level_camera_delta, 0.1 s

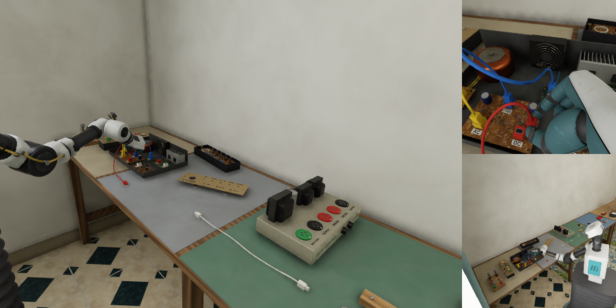R -453 443 1154, -41 80 44, 73 1 68, 1, tips 16 35 124, 16 56 125, 7 45 63, -10 43 56, -22 42 51. Base. Camera 522, 2 35 94, 100 -5 0

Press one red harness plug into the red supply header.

R497503504501500499499t502512496i502486494r500500500l501499501 B500500500
